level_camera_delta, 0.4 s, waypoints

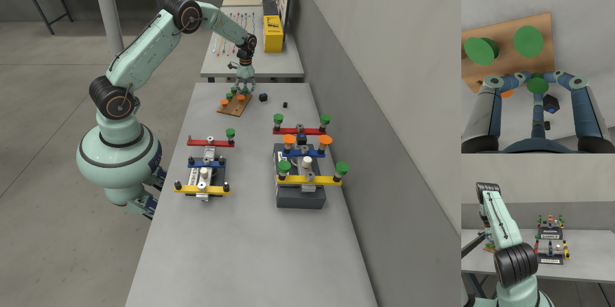R 54 676 1089, 0 100 1, 88 0 47, 24, tips 0 -21 145, 16 9 144, -17 10 144. Base. Camera 723, -2 73 69, 100 3 0

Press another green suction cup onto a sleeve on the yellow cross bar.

R494439459500497500486t500517491i480489487m520487488 B500500500
